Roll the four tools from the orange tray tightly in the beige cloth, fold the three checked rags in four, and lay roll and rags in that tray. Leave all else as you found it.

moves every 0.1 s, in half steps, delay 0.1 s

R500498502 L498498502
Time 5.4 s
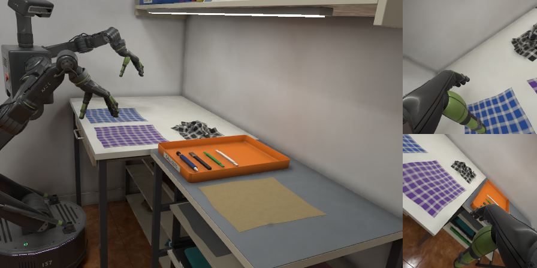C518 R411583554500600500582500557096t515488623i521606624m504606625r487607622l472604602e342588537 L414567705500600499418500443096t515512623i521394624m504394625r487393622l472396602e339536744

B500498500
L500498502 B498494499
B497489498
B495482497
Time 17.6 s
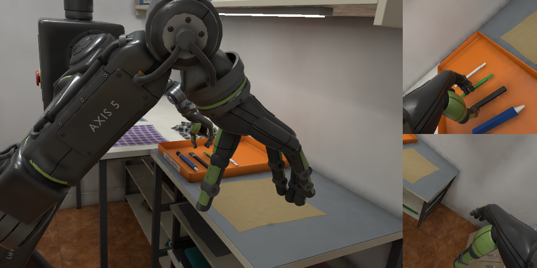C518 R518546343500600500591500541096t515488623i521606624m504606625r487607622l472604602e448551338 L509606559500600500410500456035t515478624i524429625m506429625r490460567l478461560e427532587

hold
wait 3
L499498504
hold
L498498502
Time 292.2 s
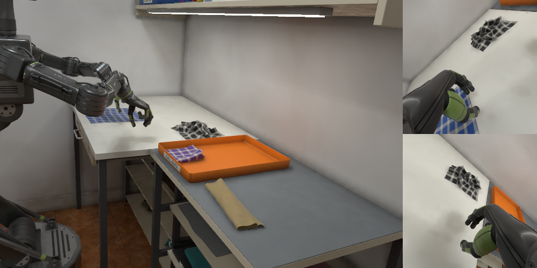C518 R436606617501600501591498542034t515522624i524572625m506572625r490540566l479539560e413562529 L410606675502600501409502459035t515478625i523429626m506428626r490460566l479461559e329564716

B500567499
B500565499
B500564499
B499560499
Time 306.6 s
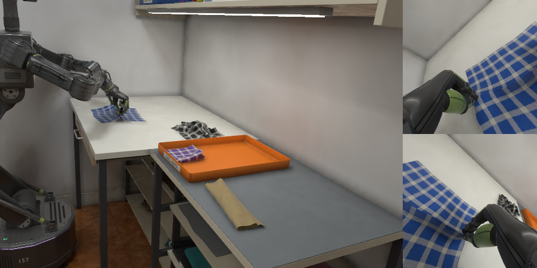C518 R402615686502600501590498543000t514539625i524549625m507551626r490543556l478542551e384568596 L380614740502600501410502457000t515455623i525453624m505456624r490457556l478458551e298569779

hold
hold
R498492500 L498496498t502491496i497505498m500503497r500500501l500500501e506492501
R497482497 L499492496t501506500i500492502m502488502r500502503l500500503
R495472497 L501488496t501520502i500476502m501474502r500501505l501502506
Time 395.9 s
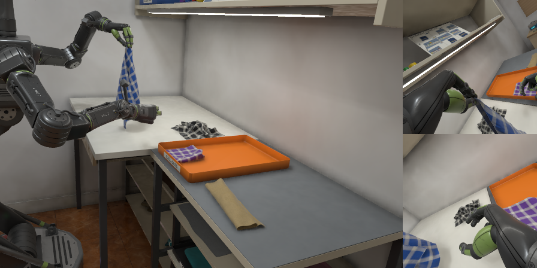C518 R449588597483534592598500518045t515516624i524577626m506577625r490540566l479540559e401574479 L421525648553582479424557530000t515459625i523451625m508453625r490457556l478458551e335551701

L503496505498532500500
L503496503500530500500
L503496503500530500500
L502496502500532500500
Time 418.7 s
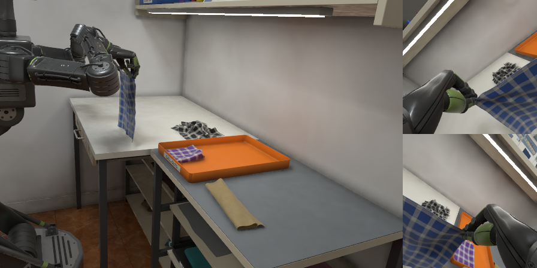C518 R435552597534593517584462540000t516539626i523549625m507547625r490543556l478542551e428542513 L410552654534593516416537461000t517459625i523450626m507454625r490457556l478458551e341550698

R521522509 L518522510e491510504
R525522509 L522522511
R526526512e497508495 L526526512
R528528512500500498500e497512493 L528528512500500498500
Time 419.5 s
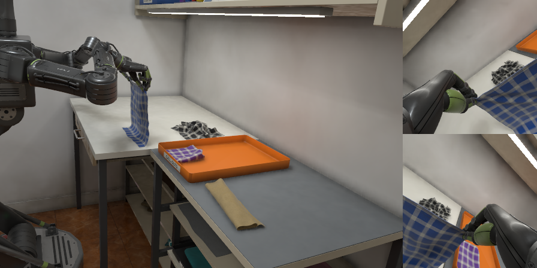C518 R447565603535592517583461539000t516539626i523549625m507547625r490543556l478542551e427549512 L421565660535592516416538461000t517459625i523450626m507454625r490457556l478458551e338556699

R533538515501500496500 L532538515501500496500
R533538515 L533538515
R532540515 L533540515
R533538515501498496500 L533538515503500497500
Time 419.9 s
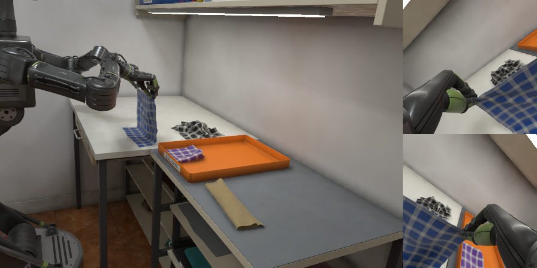C518 R455575607536592517583460539000t516539626i523549625m507547625r490543556l478542551e426556513 L430575664536592517417540461000t517459625i523450626m507454625r490457556l478458551e338563697

R533538515 L532538515
R534538513503500497500e499514506 L532540515
R534536513 L533538515501500496500
R532538515 L533538515
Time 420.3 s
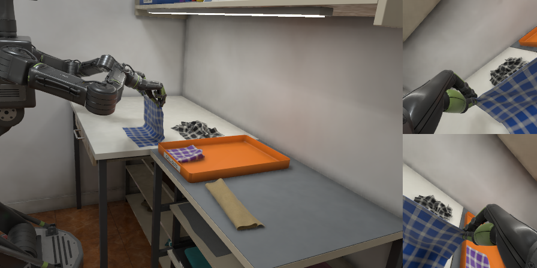C518 R462583610538591518582458539000t516539626i523549625m507547625r490543556l478542551e426558514 L437583667538591518418542462000t517459625i523450626m507454625r490457556l478458551e338567695

R532536515500500498500 L532536515501500496500
R530534513501500496500 L528534514e506510491
R523526509 L522526511e506506493
R513516507 L515516507e505504495
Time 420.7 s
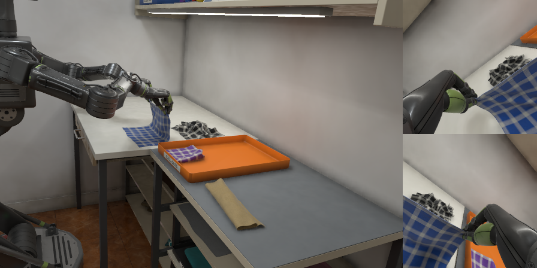C518 R470592613540590519581456538000t516539626i523548625m507547625r490543556l478542551e426563517 L445591671539590518418543462000t517459625i523450626m507454625r490457556l478458551e340570693

R505506503
L498498500500500498500
L498496500
hold
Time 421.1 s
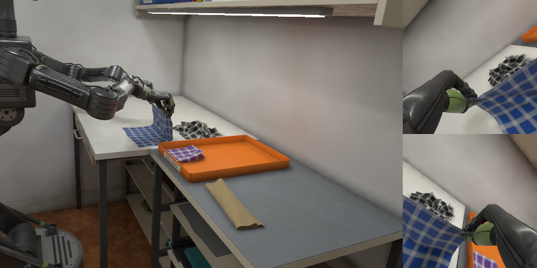C518 R470593614540590519581456538000t516539626i523548625m507547625r490543556l478542551e426563518 L445592671540590518419544462000t517459625i523450626m507454625r490457556l478458551e340571693

hold
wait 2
R493500494500500498500 L491500494502500498500
R484502488501500496500 L484502488503500497500
R473508482503500495500 L473506482503500495500
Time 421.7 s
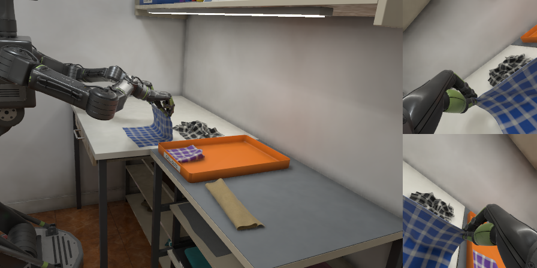C518 R469593613541589519581455538000t516539626i523548625m507547625r490543556l478542551e425564516 L444593670541589519419545463000t517459625i523450626m507454625r490457556l478458551e339572693

R466512478504500493500 L467510474504500493500
R461518473504498491500 L461516471504500491500
R461522473504498491500 L459522471504500491500
R461528471504500491500e484518470 L459528471504500491500e478524497
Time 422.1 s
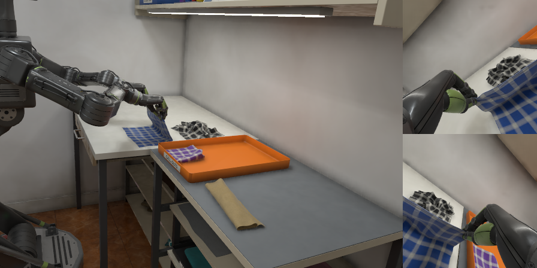C518 R463596608546586522578450537000t516539626i523548625m507547625r490543556l478542551e423567511 L438596665546586521422551464000t517459625i523450626m507454625r490457556l478458551e336575693

R463530474504500491500 L461530471504500491500
R465532474504500491500 L463530474504500491500
R464534476504500491500 L465532474504500491500
R466536478504500491500 L466534476504500491500
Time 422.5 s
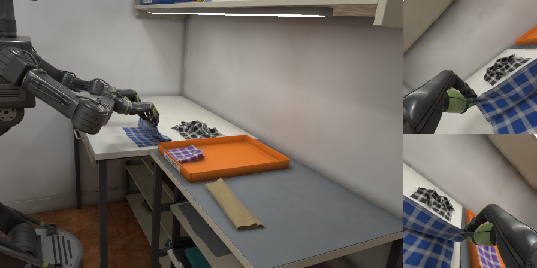C518 R456603603551582525574443535000t516539626i523548625m507547625r490543556l478542551e419572505 L430602660552582524425557465000t517459625i523450626m507455625r490457556l478458551e330581692

R468538479504500491500 L466538478504500491500
R469538481504500491500 L466538478504500491500
R469540481504498491500e483520486 L468540479504500491500e478524489
R471540483504498491500 L471540482504500491500e482520490
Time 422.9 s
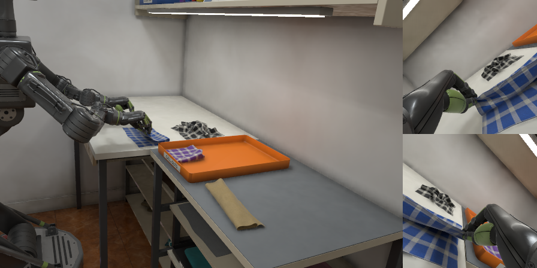C518 R449611598557578527570437533000t516539626i523548625m507547625r490543556l478542551e414578501 L423611655557578527430563467000t517459625i523450626m507455625r490457556l478458551e324588689

R476536487502500492500 L474536486504500493500
R481528492501500496500 L482528490
R487518495500500498500 L487518493500500498500
R495508497500500498500
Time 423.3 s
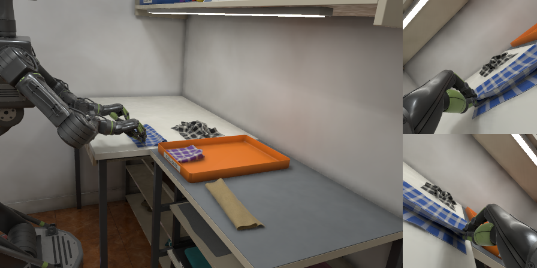C518 R445619596560574529567433532000t516539626i523548625m507547625r490543556l478542551e411582499 L419618652561574528432567469000t517459625i523450626m507455624r490457556l478458551e320592687

hold
hold
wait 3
R500496500 L500498500
hold
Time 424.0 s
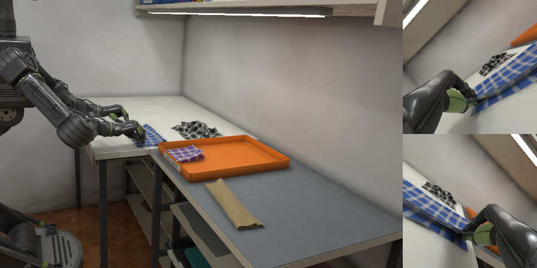C518 R445619596561574529567433532000t516539626i523548625m507547625r490543556l478542551e411582499 L419619652561574528432567469000t517459625i523450626m507455624r490457556l478458551e320592687

hold
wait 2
R495498497 L492500498
R491500496 L486502497
R489502494 L482504496
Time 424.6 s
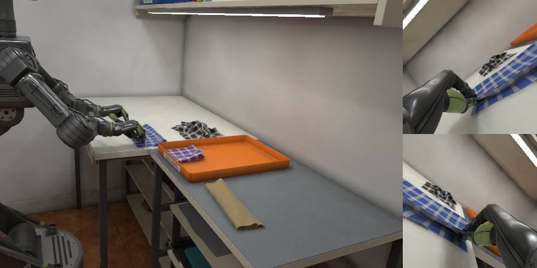C518 R445619595561574529567433532000t516539626i523548625m507547625r490543556l478542551e410582499 L418619652561574528432567469000t517459625i523450626m507455624r490457556l478458551e320592687

R489500494 L482502496
R493500496
L496500501
hold
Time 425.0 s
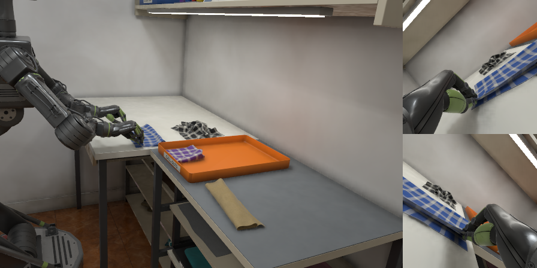C518 R443619594561574529567433532000t516539626i523548625m507547625r490543556l478542551e410582498 L416619651561574528432567469000t517459625i523450626m507455624r490457556l478458551e318593687

hold
hold
R496496499i498493497m498490495 L496496499t501478491
R495496497t500517494i500501500m499498498r500499502l500499501 Lt500488495i500501499m499501498r500501502l500501501
R493496496t499498498i501512501m500513500r500497506l501498505 L494496499t499506499i501489500m500487501r500501504l501502505
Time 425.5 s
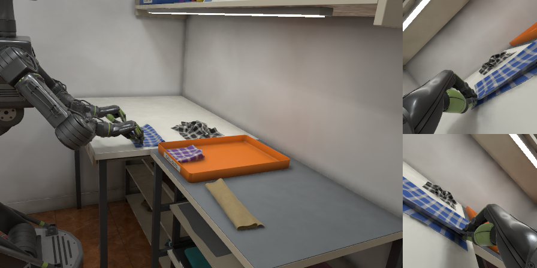C518 R443619594561574529567433532000t516539626i523548625m505547625r490543556l478542551e410582498 L415619651561574528432567469000t517459625i523450626m507455624r490457556l478458551e318593687

R493496496t499486499i502521501m502521501r500497509l500499506 L490496498t498517500i501482501m500476502r500503507
R493496496t499483498i500521499m500519500l501498507 L489494496t498520500i500481499m500480501r500502508l501501507
R491494494t499483499i499515499m500516500 L491494496t498516500m499483500r500501505
R487492493t500492499i499506499m500507500r500500502 L489494496t500507499i500494499m499493499r500500503
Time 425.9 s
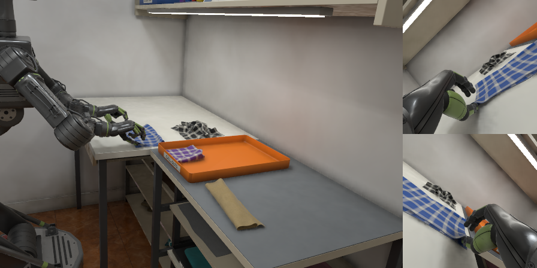C518 R441619593561574529567433532029t515525624i524570625m506568625r490540565l479539558e409582497 L414619651561574528432567469030t515476624i524430625m507432625r490460565l479461559e317593687

R485490493500500502500t500497500l500500501 L487492495t500502500m500496500l500500501
R483490492 L483488494498500502500r500500501
R481486492500500502500 L481486494497500503500
R481482492497500505500 L481482494499500506500
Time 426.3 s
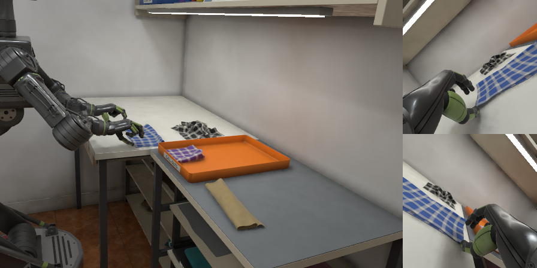C518 R439617592560575528568434532035t515522624i524571625m506571625r490540566l479539559e409582496 L411617650560575528432566468035t515478624i524428625m507428625r490460566l479461559e316593688

R484476490496500507500 L483478494496500507500e505490507
R490468492496500511500e511478494 L489468496496498511500e512484511
R493460494495502515500e516472499 L492460498495500515500
R495456497493502515500 L494456499493500515500
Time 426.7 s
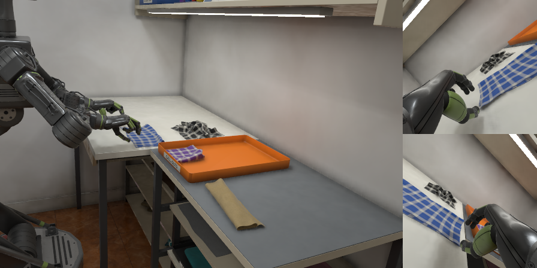C518 R436611590553581526573441534035t515522624i524571625m506571625r490540566l479539559e411578494 L408611649553581525427559466035t515478624i524428625m507428625r490460566l479461560e317590690

R495460497493500515500 L494460501493500515500
R497468497494500511500 L494468499496500511500
R496478499496500507500 L496478499496500507500
R496488499 L498488500
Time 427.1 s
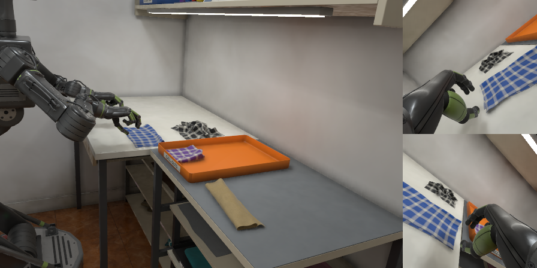C518 R435605589547586522577448537035t515522624i524571625m506571625r490540566l479539559e413574494 L407605648547586522422551464035t515478624i524428625m507428625r490460566l479461560e320587691

R498494500500500502500 L498494500
hold
hold
R503498505498496500500 L500498498502504502500
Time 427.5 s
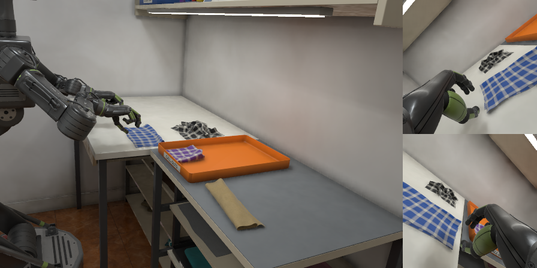C518 R435604589545586522578450537035t515522624i524571625m506571625r490540566l479539559e413574494 L407604648546586521422550463035t515478624i524428625m507428625r490460566l479461560e321587691

R508496510496490501500 L505498497503510505500
R517496518491482504500 L509496496502518509500
R521496527487476505500 L512496492503524513500
R526494532485472505500 L515496489505528513500
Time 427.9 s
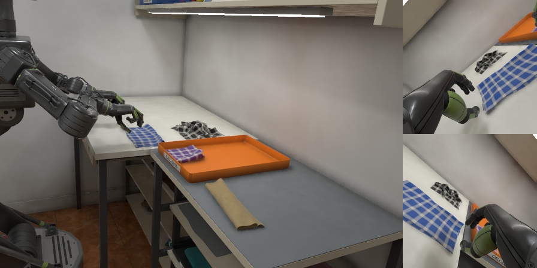C518 R438604593541589521574454549035t515522624i524571625m506571625r490540566l479539559e415570494 L409604647542589518415546474035t515478624i524428625m507428625r490460566l479461560e321583693

R528494533485470505500e519462506 L515496487505530515500
R528494533486470507500 L515496487505532515500
R528494533486470507500 L515496489505532515500e512460519
R527494535484468507500 L515496489505532515500
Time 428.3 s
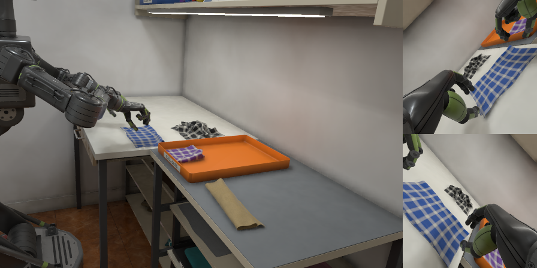C518 R444604601532593519562464570035t515522624i524571625m506571625r490540566l479539559e419562497 L412604644535593512407536497035t515478624i524428625m507428625r490460566l479461560e324576697

R527492535484468507500 L517494489505532515500
R527492535487470505500 L517496487505532515500
R527494535485470505500 L515496487505532515500
R527494535484468507500 L515496487505532515500
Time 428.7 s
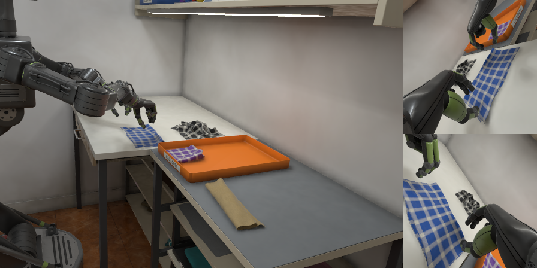C518 R450603608524596515545476586035t515522624i524571625m506571625r490540566l479539559e424555503 L416604642527596509405524521035t515478624i524428625m507428625r490460566l479461560e328569699

R527492535484468507500 L517496487505530515500
R525496534487470505500e520462551 L517498485505530515500
R521498535487468505500 L516500483505532513500
R513502536489468506500 L517504479503534513500
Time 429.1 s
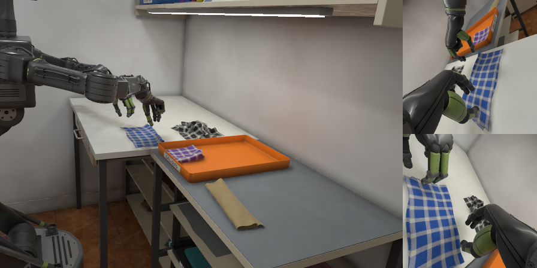C518 R455603616517598509524487596035t515522624i524571625m506571625r490540566l479539559e428547514 L420603638518598507411513543035t515478624i524428625m507428625r490460566l479461560e335563698

R503508535490466506500 L520510474502534511500
R496516536492466507500 L521514470500534510500
R492518537494466507500 L521518468498534508500
R490518537494466507500 L523518468498534508500
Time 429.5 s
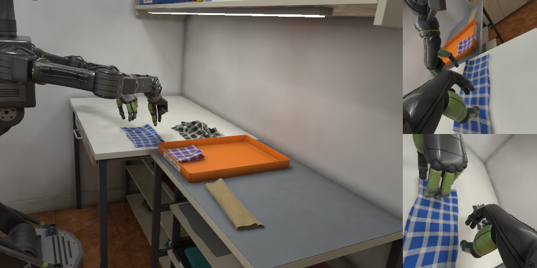C518 R455606623511599507503493600035t515522624i524571625m506571625r490540566l479539559e429548522 L424606633512599504422506562035t515478624i524428625m507428625r490460566l479461560e341561696

R490518537494464507500 L523518468498534508500
R492518537495464505500 L521516468498534508500
R492518535493466505500 L521516468498534508500
R492516535493468505500 L521516470498534508500
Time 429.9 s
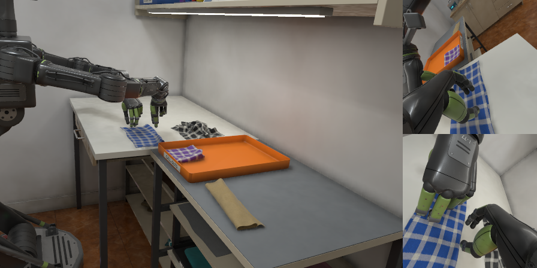C518 R454610631504600505477496597035t515522624i524571625m506571625r490540566l479539559e429553536 L429610626506600501439503580035t515478624i524428625m507428625r490460566l479461560e350562690

R491514531495470505500 L518516471498530508500
R493510523497476503500 L513510478499522504500e531502468
R495506513498486502500 L507504485500514502500
R497502505498494500500 L502500492
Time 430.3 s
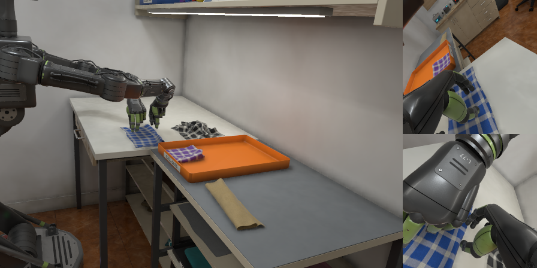C518 R452613637500600502459498591035t515522624i524571625m506571625r490540566l479539559e425556551 L433614621501600499456502590035t515478624i524428625m507428625r490460566l479461560e358563681

R496498501500498500500 L499500496500502500500
hold
hold
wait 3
R497498497
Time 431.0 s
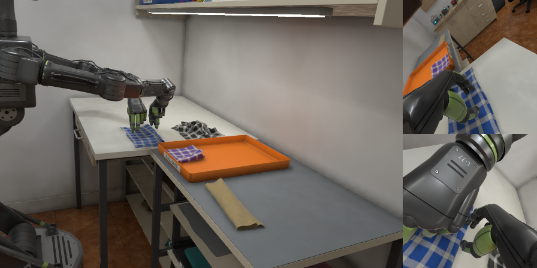C518 R452614638500600502457498590035t515522624i524571625m506571625r490540566l479539559e425556554 L433614620501600499458502591035t515478624i524428625m507428625r490460566l479461560e359563680

hold
hold
hold
Lt498515500i498504501m498504501
hold
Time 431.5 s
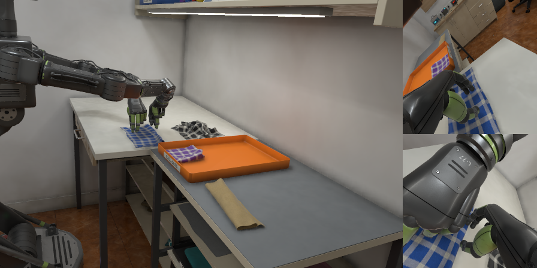C518 R452614638500600502457498590035t515522624i524571625m506571625r490540566l479539559e425556554 L433614620501600499458502591035t515478624i524428625m507428625r490460566l479461560e359563680

Lm498504501
Li499504501m498504501
Li499504501m499504501
Lm499505500
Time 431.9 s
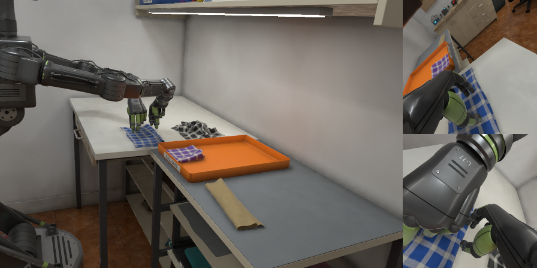C518 R452614638500600502457498590035t515522624i524571625m506571625r490540566l479539559e425556554 L433614620501600499457502590045t513493624i522433627m504434627r490460566l479461560e359563680

Li500506499m500506499
Li500507499m500506499
Li500507499m501506499
hold
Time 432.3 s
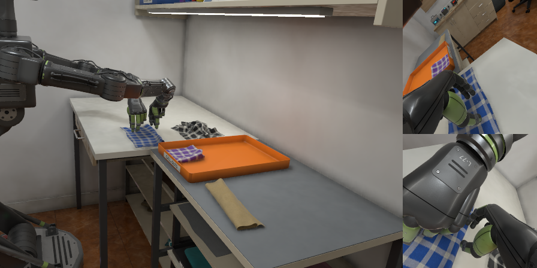C518 R452614638500600502457498590035t515522624i524571625m506571625r490540566l479539559e425556554 L433614620501600499457502590038t513493624i521440626m504440626r490460566l479461560e359563680

hold
hold
Rt499492500i497496500m498495500
Rt498485500i498496501m498496501
Rm498496501
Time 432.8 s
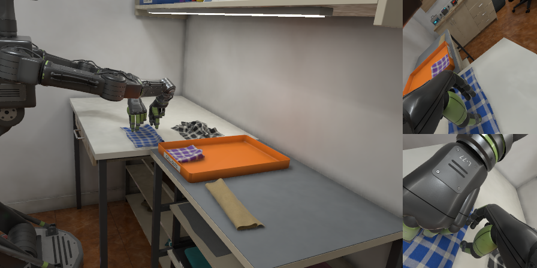C518 R452614638500600502457498590036t515518624i522570625m505569625r490540566l479539559e425556554 L433614620501600499457502590035t513493624i521443626m504443626r490460566l479461560e359563680

Ri500496501m499496501
Rm499496501
Ri500496500m500495500
Ri500496500m500494499
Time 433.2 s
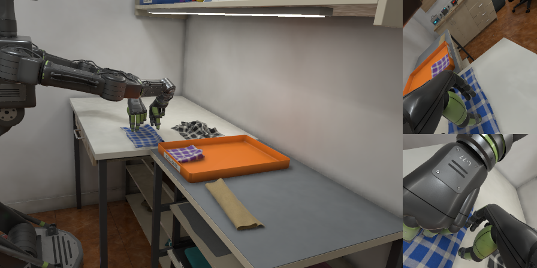C518 R452614638500600502457498590043t513507624i522565626m504564627r490540566l479539559e425556554 L433614620501600499457502590035t513493624i521443626m504443626r490460566l479461560e359563680

Ri500496500m500494498
Ri499496500m500495499
Ri499495499
hold
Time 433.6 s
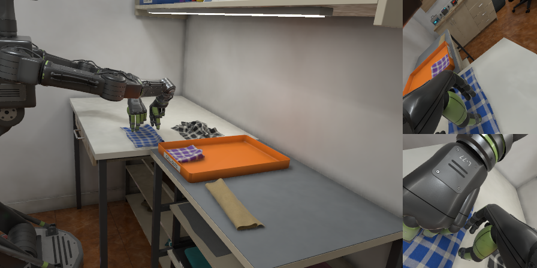C518 R452614638500600502457498590037t513507624i521561626m504558625r490540566l479539559e425556554 L433614620501600499457502590035t513493624i521443626m504443626r490460566l479461560e359563680

hold
R494502499i500499500 L498502498
R490508500i500499500 L498508498
R488516499 L499514496
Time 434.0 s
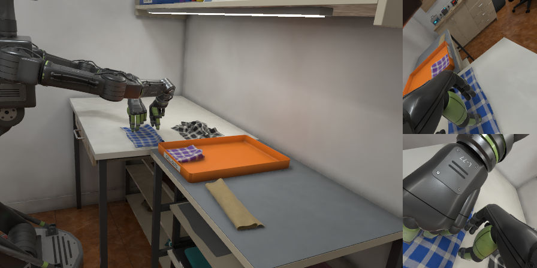C518 R451615638500600502457498590035t513507624i521557625m504557625r490540566l479539559e425557554 L433615620501600499457502590035t513493624i521443626m504443626r490460566l479461560e359564680

R486520499 L499518494
R488520499 L499520494
R492518498 L498518498
R494516499 L498516500
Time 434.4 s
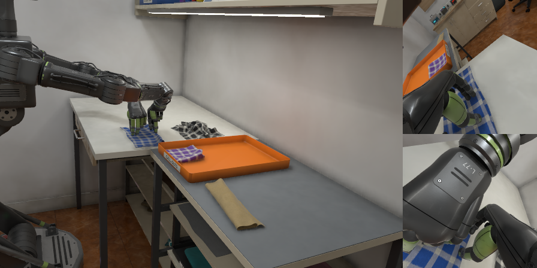C518 R449619638500600502457498590035t513507624i521557625m504557625r490540566l479539559e424559553 L433619619501600499457502590035t513493624i521443626m504443626r490460566l479461560e360566679

R496514499e498502510 L498514500
R498510500 L498510498
R498504500 L498506498
R496502499
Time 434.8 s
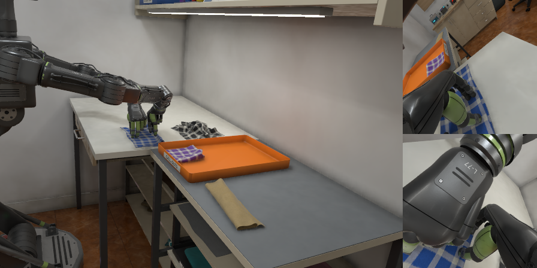C518 R449622638500600502457498590035t513507624i521557625m504557625r490540566l479539559e424560553 L434621619501600498457502590035t513493624i521444626m504444625r490460566l479461560e359567678

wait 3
R498498498
R498500498
R498502498
R496502499
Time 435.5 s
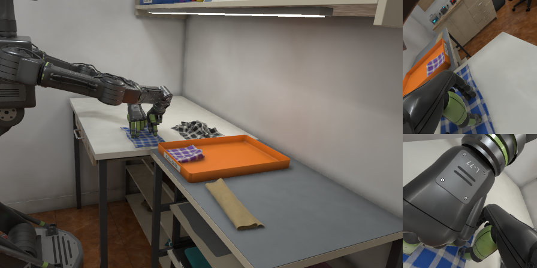C518 R449623638500600502457498590035t513507624i521557625m504557625r490540566l479539559e424560554 L434622619501600498457502590035t513494624i521445625m504444625r490460566l479461560e360568678

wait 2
R498500498
hold
Lt502487500
Lt501485501
